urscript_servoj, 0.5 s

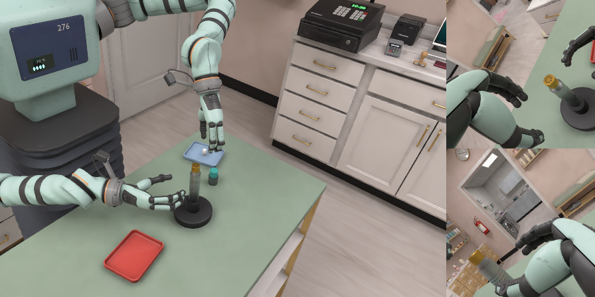R joints 13 9 -22 102 -154 20 -113, 513 -16 123, 34 94 0, 94 -34 0, 50, tips 12 8 104, 18 70 105, 4 70 105. L joints 99 58 -93 107 86 -57 70, 519 95 193, 0 0 -100, -90 44 0, 42, tips 12 -12 104, 20 -66 105, 6 -67 105. Torso joints 312. Base. Camera 887 -429 664, -42 68 -61, 80 59 10
servoj([0.2230, 0.1627, -0.3766, 1.7793, -2.6888, 0.3481, -1.9668]) # right
rq_move(98) # right
set_thumb([0.012, 0.008, 0.104]) # right
set_index([0.018, 0.070, 0.105]) # right
set_middle([0.004, 0.070, 0.105]) # right
servoj([1.7285, 1.0147, -1.6147, 1.8681, 1.4971, -0.9894, 1.2235]) # left
rq_move(122) # left
set_thumb([0.012, -0.012, 0.104]) # left
set_index([0.020, -0.066, 0.105]) # left
set_middle([0.006, -0.067, 0.105]) # left
set_torso([0.312])
set_base([0.000, 0.000, 0.0000])

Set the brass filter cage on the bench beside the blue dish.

servoj([0.2230, 0.1627, -0.3769, 1.7789, -2.6883, 0.3470, -1.9668]) # right
servoj([1.6534, 0.9505, -1.5223, 1.7169, 1.7490, -0.8627, 0.5807]) # left
set_base([0.000, 0.000, -0.0002])
